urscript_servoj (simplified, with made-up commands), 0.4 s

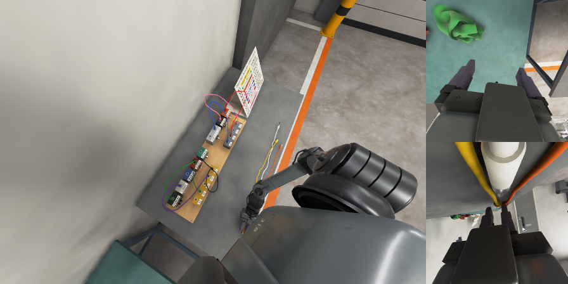R joints -8 36 -75 81 -31 4 156, -45 -42 28, -34 75 -57, -91 -41 0, 21. L joints -2 3 67 102 13 -104 -79, 166 627 222, 0 0 -100, 0 -100 0, 94. Torso joints 728. Base. Head -45 68. Camera 200 -40 975, 26 -26 -93, -71 -71 0
right: servoj([-0.1319, 0.6339, -1.3037, 1.4223, -0.5338, 0.0758, 2.7175])
right: rq_move(198)
left: servoj([-0.0372, 0.0550, 1.1672, 1.7797, 0.2263, -1.8218, -1.3866])
left: rq_move(0)
set_torso([0.728])
set_base([0.000, 0.000, 0.0000])
set_head([-0.7861, 1.1945])

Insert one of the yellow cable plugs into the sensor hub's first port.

right: servoj([-0.1262, 0.6053, -1.3048, 1.3658, -0.5311, 0.0966, 2.7026])
right: rq_move(199)
left: servoj([-0.0365, 0.0573, 1.1673, 1.7792, 0.2261, -1.8231, -1.3865])
set_base([0.000, 0.000, -0.0001])
